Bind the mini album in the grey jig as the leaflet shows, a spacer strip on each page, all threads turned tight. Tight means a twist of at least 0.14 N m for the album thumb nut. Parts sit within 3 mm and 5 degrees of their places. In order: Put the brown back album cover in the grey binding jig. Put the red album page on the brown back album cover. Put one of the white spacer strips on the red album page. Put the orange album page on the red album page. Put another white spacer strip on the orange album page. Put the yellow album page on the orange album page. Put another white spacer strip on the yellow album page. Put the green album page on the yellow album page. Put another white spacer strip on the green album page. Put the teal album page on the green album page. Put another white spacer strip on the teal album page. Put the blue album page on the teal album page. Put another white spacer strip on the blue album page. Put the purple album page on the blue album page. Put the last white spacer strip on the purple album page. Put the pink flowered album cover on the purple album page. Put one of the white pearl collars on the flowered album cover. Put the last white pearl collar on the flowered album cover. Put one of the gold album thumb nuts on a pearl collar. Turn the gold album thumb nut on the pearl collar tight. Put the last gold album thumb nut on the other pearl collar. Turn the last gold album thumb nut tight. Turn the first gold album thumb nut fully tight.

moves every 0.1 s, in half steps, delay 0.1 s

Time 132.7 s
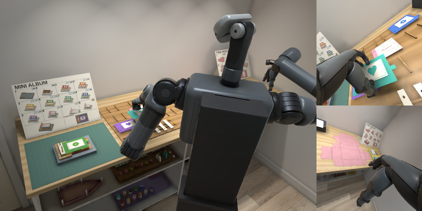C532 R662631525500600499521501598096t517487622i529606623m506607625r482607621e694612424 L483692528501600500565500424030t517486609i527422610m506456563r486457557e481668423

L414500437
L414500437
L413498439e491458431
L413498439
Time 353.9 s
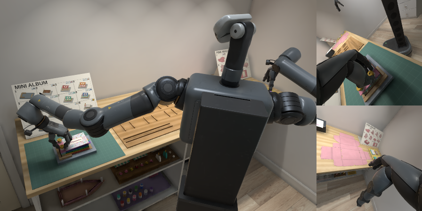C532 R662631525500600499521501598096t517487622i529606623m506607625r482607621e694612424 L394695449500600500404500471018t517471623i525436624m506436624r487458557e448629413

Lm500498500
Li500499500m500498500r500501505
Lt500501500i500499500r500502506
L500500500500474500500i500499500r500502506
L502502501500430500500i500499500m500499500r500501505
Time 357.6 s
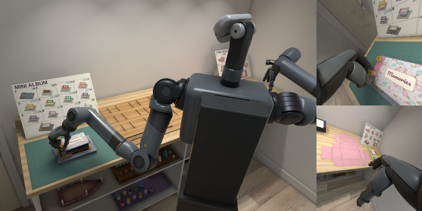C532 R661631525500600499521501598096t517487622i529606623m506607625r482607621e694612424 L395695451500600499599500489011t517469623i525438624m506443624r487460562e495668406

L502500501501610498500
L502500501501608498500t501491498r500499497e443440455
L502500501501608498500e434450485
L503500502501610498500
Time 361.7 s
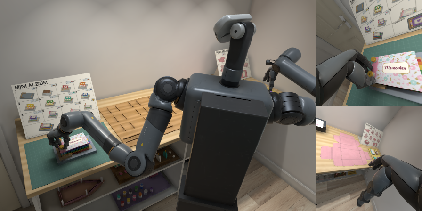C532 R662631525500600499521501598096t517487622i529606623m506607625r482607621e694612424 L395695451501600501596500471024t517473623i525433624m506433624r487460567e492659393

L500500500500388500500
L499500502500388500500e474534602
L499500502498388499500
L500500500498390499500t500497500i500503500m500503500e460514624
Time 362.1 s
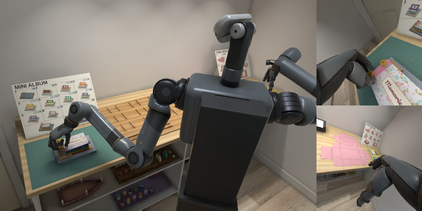C532 R662631525500600499521501598096t517487622i529606623m506607625r482607621e694612424 L395695451500600501586499551024t517473623i525433624m506433624r487460567e490669413

L500500500498388499500t500495500i500504500m500505500
L502498501498400499500i500504500
L502498501497440498500t500496500i500505500m500505500
L502500501t500501500i500504500m500505500e491496530
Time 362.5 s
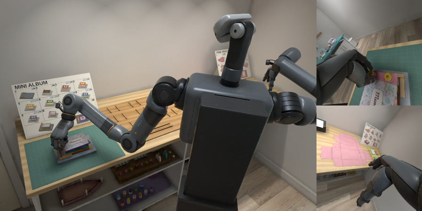C532 R662631526500600499521501598096t517487622i529606623m506607625r482607621e694612424 L394694451500600501528499596016t517469624i525436625m506437624r487460567e481670438

Li500499500m500505500
L502500501500510500500t500498500i500501500m500500499
L499500502500550500500t501492498i500503499m500500499r500500499e529514464
L499500502499590502500t501490498i500505499m500501499r500500497
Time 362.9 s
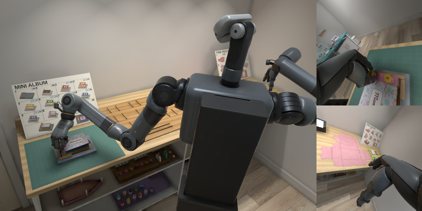C532 R662631525500600499521501598096t517487622i529606623m506607625r482607621e694612424 L394694451500600500532500595015t517470624i525437625m506440624r487460567e481669441

L502500501499608502500t500493498i500504499e550510390
L503498499500612500500m500503499r500500497
L500500500500612500500t500493498i500505498m500504498r500500497e536484386
L499500502500612500500t500492498r500500497
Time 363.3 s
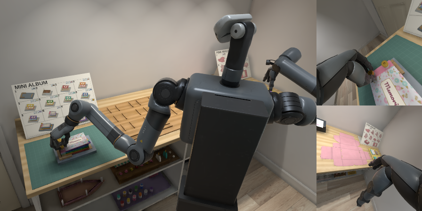C532 R662631525500600499521501598096t517487622i529606623m506607625r482607621e694612424 L395695451500600499590500544012t517468623i525438625m506440624r487460563e491671421

L501500503500612500500t500491497i500506498m500504498r500500497
L502500501503612499500r500500497
L500500500503612499500
L499500502503610499500m500504499r500499498
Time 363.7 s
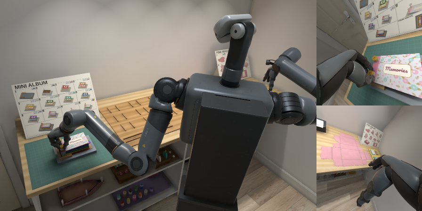C532 R662631525500600499521501598096t517487622i529606623m506607625r482607621e694612424 L395695451500600499593499462012t517467623i525439624m506440624r487460559e494663399

L500500500501606498500e445432452
L500500500501604498500
L499500502501606498500i500505499r500499499e426450501
L500500500501608498500
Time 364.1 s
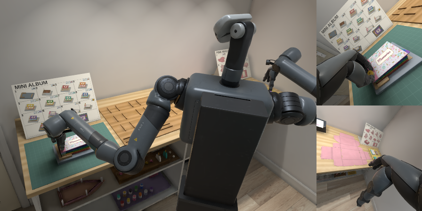C532 R662631525500600499521501598096t517487622i529606623m506607625r482607621e694612424 L395696450500600499538499408012t517468623i525439624m506440624r487459558e483649387

L500500500501612498500
R499500502 L499500502501612498500r500499499
L499500502500612500500
L500500500500610500500
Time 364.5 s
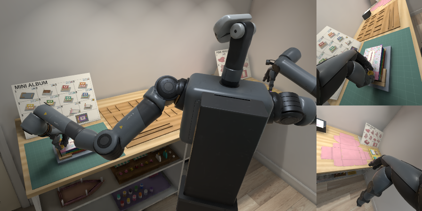C532 R661631525500600499521501598096t517487622i529606623m506607625r482607621e694612424 L395696449500600500457500410012t517468623i525439625m506441624r487458557e464639395

L500500500500610500500e434456579
L500500500500606500500e446454572
L498498499500570500500
L500498500497526501500
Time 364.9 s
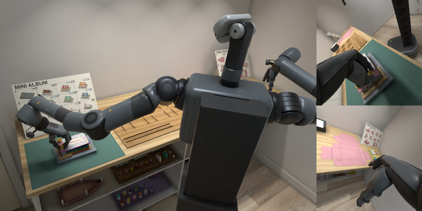C532 R661631525500600499521501598096t517487622i529606623m506607625r482607621e694612424 L394695449500600501406501466012t517468623i525439625m506441624r486457556e450630411

hold
L501500498t500492498i500504499m500502499
L501500498500500500500t500493499i500503499
hold
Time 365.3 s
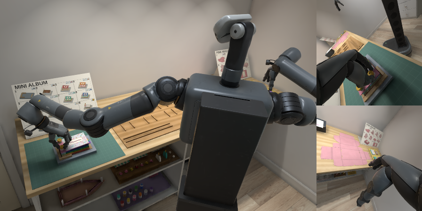C532 R661631525500600499521501598096t517487622i529606623m506607625r482607621e694612424 L394695449500600500404500471012t517468623i525439625m506440624r486457556e448629413

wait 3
Lt500494498i500503499m500502499
Lt500498500i500501500m500501500
Lt500501500i500499500m500499500
Lt500501500i500499500
Lt500502500i500498500m500498500
Lt500502500i500497500m500497500
Lt500504500i500495500m500494500r500500501
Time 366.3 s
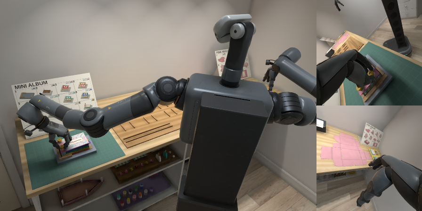C532 R661631525500600499521501598096t517487622i529606623m506607625r482607621e694612424 L394695449500600500404500471016t517470624i525437625m506439624r486457556e448629413

Lr500501505
Li500498500
Lr500501505
L500500500500496500500r500501505
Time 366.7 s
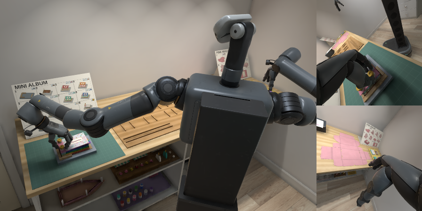C532 R661631525500600499521501598096t517487622i529606623m506607625r482607621e694612424 L394695449500600500404500471024t517474624i525433625m506433624r487458560e448629413

L501500503500462500500r500501505
L501500503500420500500
L502500501500396500500e551524419
L503498499502390501500r500500501
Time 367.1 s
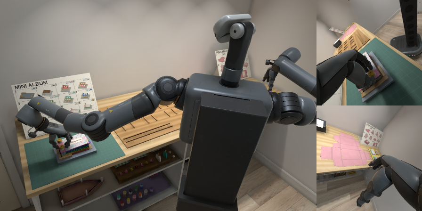C532 R661631526500600499521501598096t517487622i529606623m506607625r482607621e694612424 L394696449500600499423500436025t517474624i525433625m506433624r487460566e455633403

L502498501502390501500e581544423
L502500501500388500500e591556437
L501500503502388501500e595560453
L499500502502388501500e596566475
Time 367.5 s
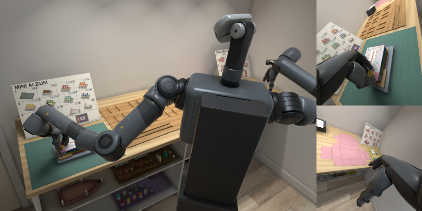C532 R662631525500600499521501598096t517487622i529606623m506607625r482607621e694612424 L395696450500600499485499401025t517474624i525433625m506433624r487460567e468640391

L499500502502390501500
L501500503502396501500
L501500503501396503500
L501500503499392502500
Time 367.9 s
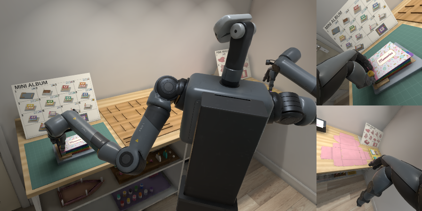C532 R662631525500600499521501598096t517487622i529606623m506607625r482607621e694612424 L395696450501600500562499421025t517474624i525433625m506433624r487460567e486652388

L500498504499388502500
L498498503499388502500
L499500502499390502500
L500500500500388500500
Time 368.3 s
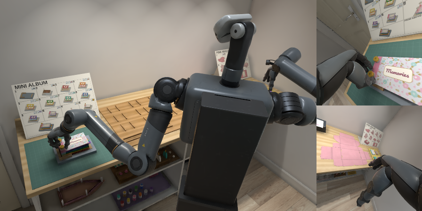C532 R662631525500600499521501598096t517487622i529606623m506607625r482607621e694612424 L395695451501600500600499491025t517474624i525433625m506433624r487460567e494665402

L500500500500386500500e475532623
L499500502498388499500
L499500502498390499500
L500498500498390499500t500499500i500501500
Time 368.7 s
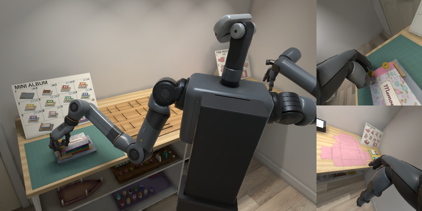C532 R662631525500600499521501598096t517487622i529606623m506607625r482607621e694612424 L394695451500600501573499568025t517474624i525433625m506433624r487460567e489672426

L502498501497418498500t500494500i499506500m500505500e462484592
L502498501497462498500
Lt500495500i499506500m500505500
Lt500500499i500501500m500505500
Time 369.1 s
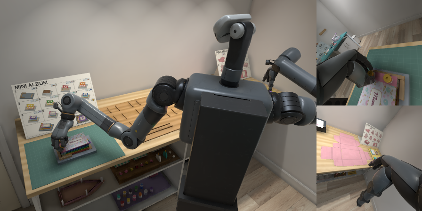C532 R661631526500600499521501598096t517487622i529606623m506607625r482607621e694612424 L394694451500600500524500597017t517470624i525437625m506436625r487460567e481670444

L500498500500500500500t500500499m500505500
L500500500m500505500
Lt501495499i500504499m500502499
Lt502486496i499509497m500505497r500500498
Lt502478493i499512496m500508495r500500497
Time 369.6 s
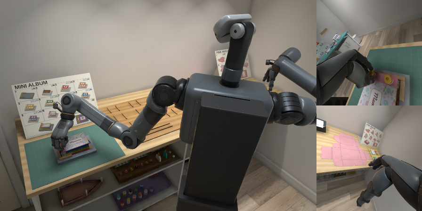C532 R661631525500600499521501598096t517487622i529606623m506607625r482607621e694612424 L394694451500600500524500597015t517471623i525438625m506441625r487460567e481670444

Lt502480494
L500500500500528500500t502484495i499509497m500506497r500500497e523510493
L500500500500574500500r500500497
L501500498499602502500r500500497
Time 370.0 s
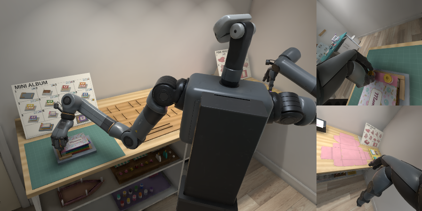C532 R661631526500600499521501598096t517487622i529606623m506607625r482607621e694612424 L394694451500600500532500595011t516468623i525439625m506442624r487460564e483670443

L503500499499610502500t502483495i499510497m500507497r500500497e551512392
L502500501500612500500t501481493i499512496m500508496r500500497
L500500500500612500500t501479493i499513496m500509496e532486392
L499500502500610500500i499513495r500499498
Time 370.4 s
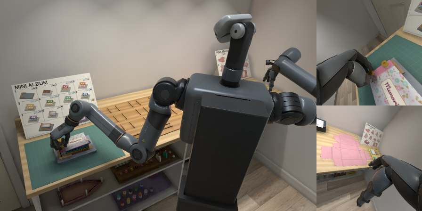C532 R662631525500600499521501598096t517487622i529606623m506607625r482607621e694612424 L395695451500600499590500543011t518468623i525439625m506442624r487459560e494673423

L502500501500612500500r500499498
L502500501503612499500
L500502500503612499500
L499502502501612498500r500499499
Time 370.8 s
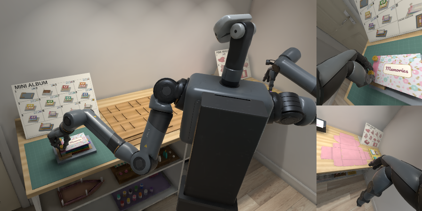C532 R662631525500600499521501598096t517487622i529606623m506607625r482607621e694612424 L395695451500600499593500462010t518467623i525439625m506442624r487459557e495665401

L502502501501612498500e434438459
L502502501501612498500
L499500502501612498500e415450508
L499500502501610498500
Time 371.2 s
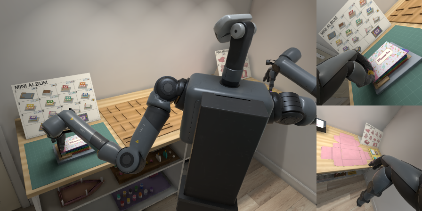C532 R662631525500600499521501598096t517487622i529606623m506607625r482607621e694612424 L395696450500600499534499406010t518467623i525439624m506442624r486458556e481652391

L500500500501610498500
L502500501500612500500
L500500500500612500500e417444566
L500500500500612500500t498482493i499511496m500506497
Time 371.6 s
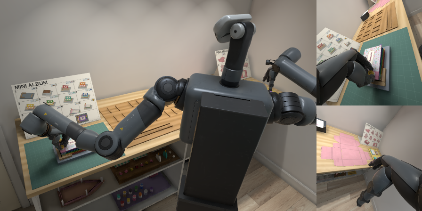C532 R661631525500600499521501598096t517487622i529606623m506607625r482607621e694612424 L395696449500600500454500411010t519467623i525440624m506443624r486458556e462641399

L500500500500610500500t498479492i499512496m500507496e437440571
L500498500498582499500t498482493i499511496m500506497e455446550
L501498498498536499500t498479492i499513496m500507497
L501498498
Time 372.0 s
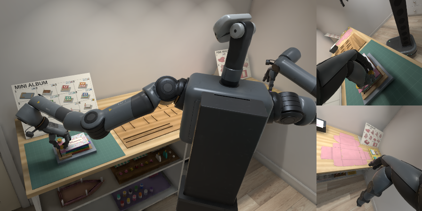C532 R661631526500600499521501598096t517487622i529606623m506607625r482607621e694612424 L394695449501600500405501469010t519467623i525439625m506443623r486458556e448629413

hold
L501500498499500502500t498481493i499512495
Lt499491497i500506498m500504498
Lt501500500i500499500m500500499
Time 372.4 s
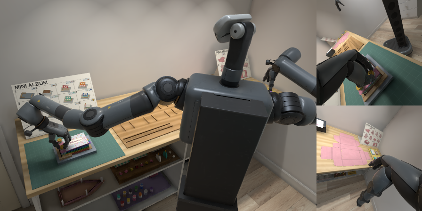C532 R661631525500600499521501598096t517487622i529606623m506607625r482607621e694612424 L394695449500600500405500470010t518467623i525439625m506443624r486458556e448629413

Lt500501500m500499500
Lt500501500i500498500m500498500
Lt499502500i500498500m500498500
Lt499503500i500497500m500496500
Lt499505500i500496500m500492500r500501504
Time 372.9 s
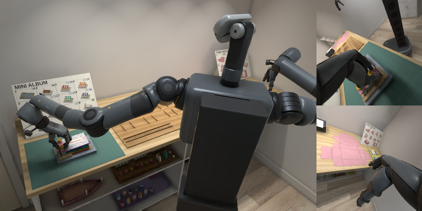C532 R662631525500600499521501598096t517487622i529606623m506607625r482607621e694612424 L394695449500600500405500470016t518470623i525436625m506440624r486458556e448629413

Lt499503501m500491501r500501505
Lm500494501r500501505
Lt499500500m500499501r500501506
L501500503500472500500m500501500r500501505
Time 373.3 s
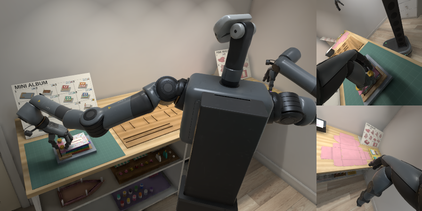C532 R661631525500600499521501598096t517487622i529606623m506607625r482607621e694612424 L394695448500600500405500470026t517474624i525433625m506431625r487459561e448629413

L502500504500428500500r500501504
L502500501500398500500r500500502
L503498499502390501500e561526410
L502496501502390501500e578542421
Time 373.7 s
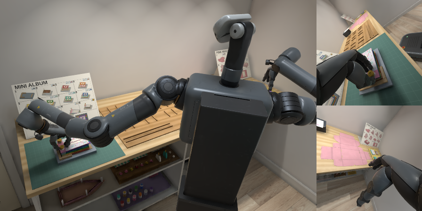C532 R661631526500600499521501598096t517487622i529606623m506607625r482607621e694612424 L395696449500600499435499424025t517474623i525433625m506432625r487460566e454632403

L501498503502388501500
L501500503502388501500e596568456
L500500500502388501500e597570473
L499500502502390501500
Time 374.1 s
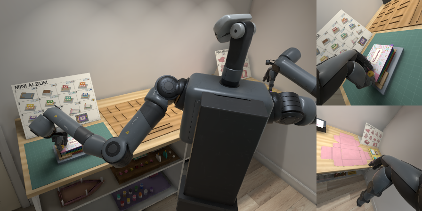C532 R661631525500600499521501598096t517487622i529606623m506607625r482607621e694612424 L395696450500600499513499401025t517474623i525433625m506432625r487460567e472643389

L501498503502396501500
L500498504502418501500t500495500i499506500m500505500
L500500504501458503500
L501500503499488502500i499506500m500505500
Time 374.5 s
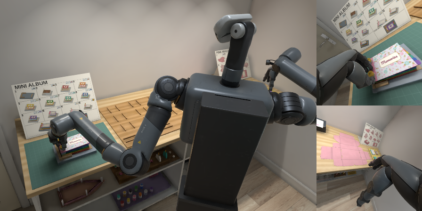C532 R662631525500600499521501598096t517487622i529606623m506607625r482607621e694612424 L395695451500600500572500431018t516471624i525437625m506436625r487460567e488654389

Lt500501500i499507500m500505500
Li499506500m500505500
Li500502499m500505500
Lt501490498i500504498m500502499r500500499
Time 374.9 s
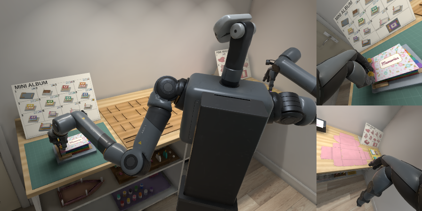C532 R661631525500600499521501598096t517487622i529606623m506607625r482607621e694612424 L395695451500600500573500431016t516473624i525441626m506440625r487460567e489654389

L500502500t502480495i499508497m500505497r500500497
Lt502479494i499509497m500506496
Lt502483495r500500497
L500500500500522500500t502483495i499510497m500508497r500500497
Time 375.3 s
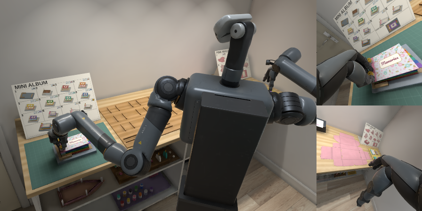C532 R662631525500600499521501598096t517487622i529606623m506607625r482607621e694612424 L395695451500600500573500431012t517469623i525441625m506440624r487460564e488654389

L500502500500566500500i499511496r500500497
L499502497498598499500t501482494r500500497
L499502497501608498500t500480493i499511496m500509496r500500497e420448511
L500502500501612498500t499478492i499513495m500509496
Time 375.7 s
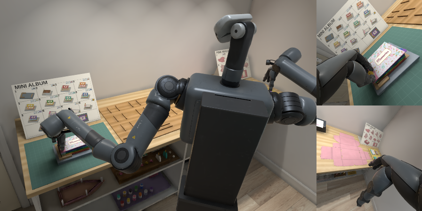C532 R662631525500600499521501598096t517487622i529606623m506607625r482607621e694612424 L395696450500600499529499404010t519468623i525441625m506442624r487460560e480646386

L499500502500614500500t499478492i499515494r500499498
L500500500500612500500r500499498
L500500500500612500500t498478492m500507497
L498500499500612500500
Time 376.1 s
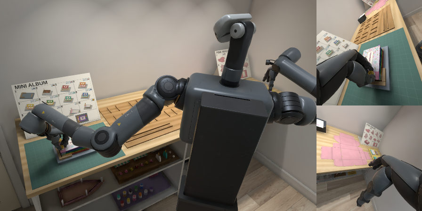C532 R661631525500600499521501598096t517487622i529606623m506607625r482607621e694612424 L395696449500600500448500414010t520468623i525441625m506443623r487459557e462637396

L499500497500612500500m500506497r500498499
L499498497500590500500e458468563
L498498499497546501500
L501498498t494478491i499516494m500505497
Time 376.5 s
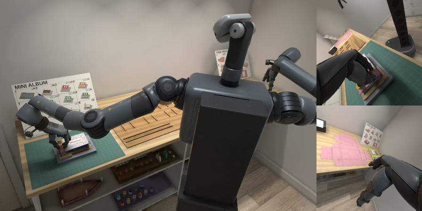C532 R661631526500600499521501598096t517487622i529606623m506607625r482607621e694612424 L394695449500600500405500470010t520468623i525440625m506444623r486457556e449629413

hold
hold
hold
hold
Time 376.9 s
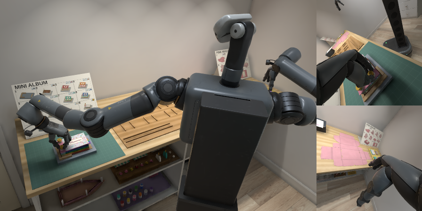C532 R661631525500600499521501598096t517487622i529606623m506607625r482607621e694612424 L394695449500600500405500470010t516468623i525441625m506442624r486457556e449629413

hold
Lt500485495i499510496m500506497
Lt500495499i500503499m500502499
Lt500501500i500499500m500499500
Lt500501500i500499500
Lt499501500i500498500m500498500
Lt499502500i500498500m500497500
Lt500505500i501493500m500493500r500501502
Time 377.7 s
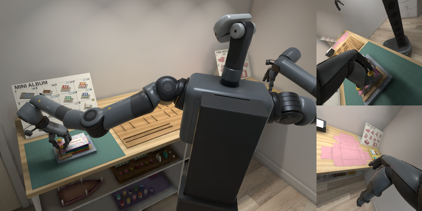C532 R661631525500600499521501598096t517487622i529606623m506607625r482607621e694612424 L394695449500600500405500470015t516471623i525438625m506439624r486457556e449629413

Lt501505499i501493499m500493500r500501505
Lt501502500i500496499m500496500r500501505
Lr500501505
L500500500500490500500r500501505
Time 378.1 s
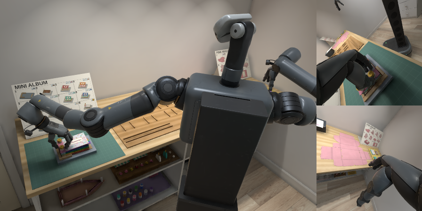C532 R662631525500600499521501598096t517487622i529606623m506607625r482607621e694612424 L394695449500600500405500470026t516475623i525432624m506433624r487458560e449629413

L502502501500450500500r500501504
L502502501500410500500r500501503
L503500499501392498500r500501502e553526415
L503498499502388501500
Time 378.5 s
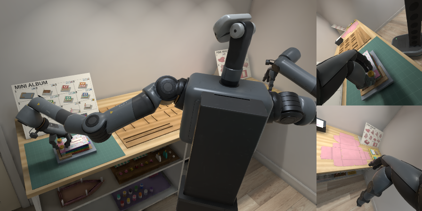C532 R661631526500600499521501598096t517487622i529606623m506607625r482607621e694612424 L394696449500600499421499439025t516474623i525432624m506433624r487459565e453632406

L502498501502390501500e585552428
L501498503503398499500t500497500i500502500m500502500
L501498503503438499500t500495500i500504500m500504500
hold
